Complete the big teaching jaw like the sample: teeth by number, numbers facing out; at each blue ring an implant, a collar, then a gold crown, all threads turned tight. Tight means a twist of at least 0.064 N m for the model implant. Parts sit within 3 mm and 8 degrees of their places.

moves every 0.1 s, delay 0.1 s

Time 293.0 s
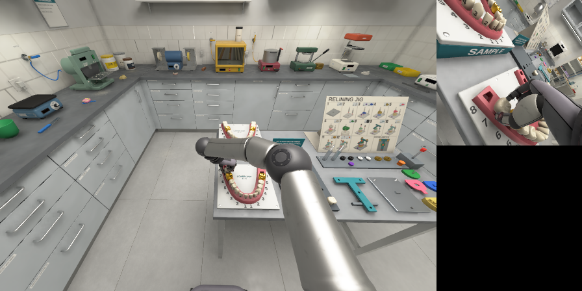C542 R510631355500600500598500521014t513520604i513556605m505538553r491536546e537558301

Rt500498500i500502500
Rt500497500i500503500
R500497499t500496500i500504500
R499487499t500489500i500512500m500499504r500499504
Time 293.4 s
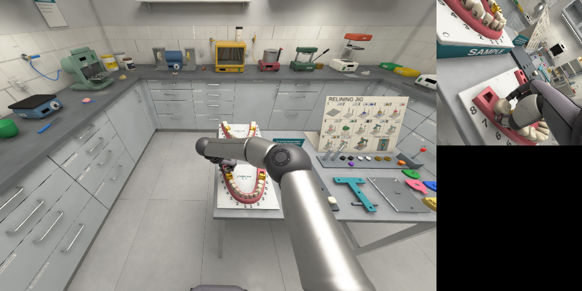C542 R511631355500600500598500521018t512517604i513558605m505538553r491536546e537558301

R501478498500499500500t500491500i500511500m500499506r501498506
R512475494500494500500m500499506r501498507
R527479489500487500500m500500505e539475490
R545486482501480500500m500500504r500500503e558472484
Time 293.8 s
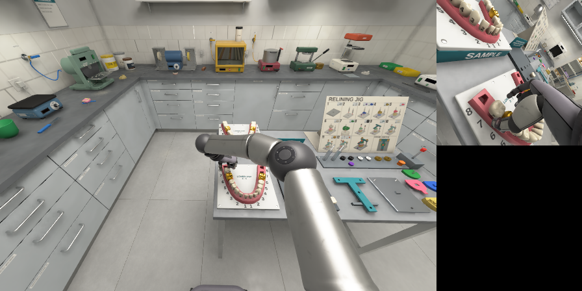C542 R512626355500600500597500523032t512508604i513570605m505536558r492534552e539555300

R558492477500475500500r500500502e571475477
R565496473500473500500
R567498471500472500500
R567500470500472500500e576491453
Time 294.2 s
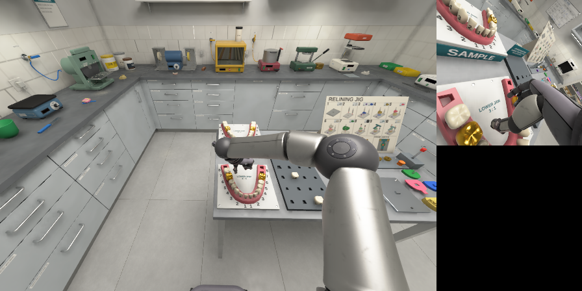C542 R529623349500600500589500547034t512507604i513571605m505536562r492534555e560546293

R566500470499472500500e576500445
R566500470499472500500
R567500471499472500500
R567500471500472500500
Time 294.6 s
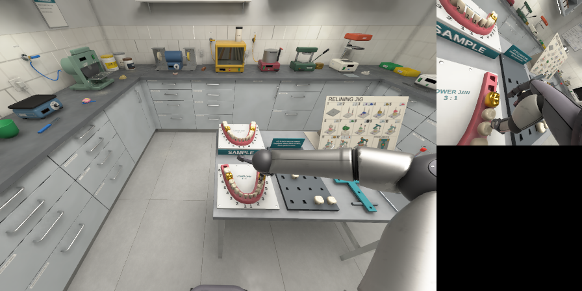C542 R552623340500600500569500572034t512507604i513571605m505536562r492534555e585544276

R566500472500473500500e560555412
R558500474500475500500e547579416
R550501478500477500500e530600426
R545503480500478500500e511603437
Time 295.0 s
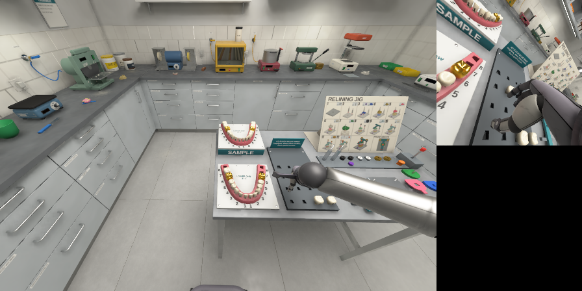C541 R574622331500600500544500590034t512507604i513571605m505536562r492534555e605559249

R550504479499477499500
R556505477499476499500
R549510479500478499500
R535514484500481499500
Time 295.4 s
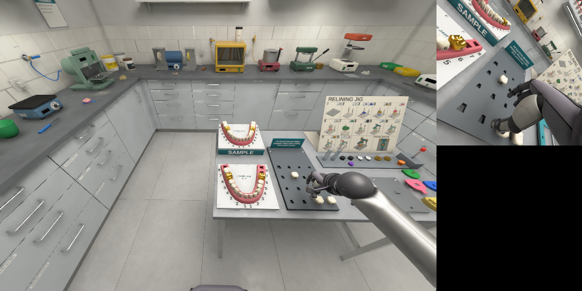C541 R590623324499600500519500598034t512507604i513571605m505536562r492534555e607590230

R519511492500488499500
R508506497
hold
hold
